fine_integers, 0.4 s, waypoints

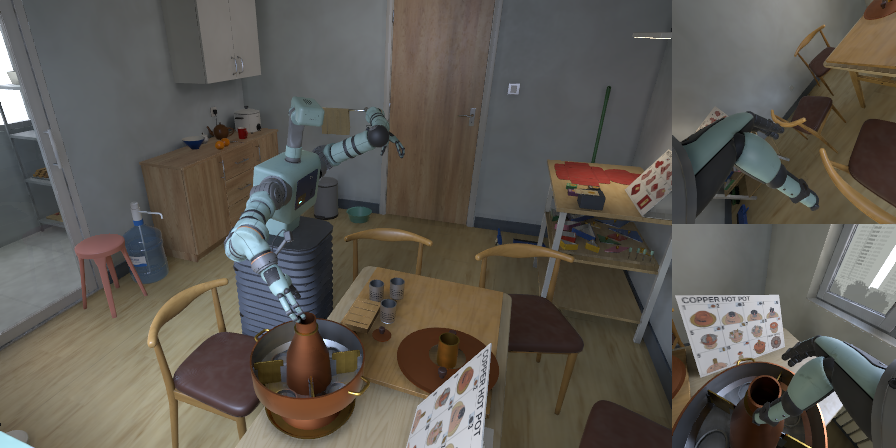R 465 -734 1070, 43 28 -86, 54 -84 0, 73, tips 13 -4 104, 18 82 105, 3 82 106. L 350 446 1128, 0 0 -100, -100 9 0, 81, tips 13 10 103, 18 -89 104, 3 -90 105. Base. Camera 876 -1447 1658, -36 83 -42, 92 39 -1
46487,-73421,107007,-27731,-8087,-7689,7334,1271,-373,10426,1801,8199,10540,327,8245,10559,34973,44571,112750,-21202,23138,29,8060,1270,1037,10330,1783,-8902,10426,342,-8952,10525,0,0,0

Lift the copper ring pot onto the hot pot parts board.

47768,-72584,105769,-27305,-7956,-8632,7408,1262,-389,10416,1797,8221,10535,333,8345,10521,34976,44552,112759,-21197,23136,14,8060,1270,1037,10330,1783,-8903,10426,342,-8952,10525,-9,2,2
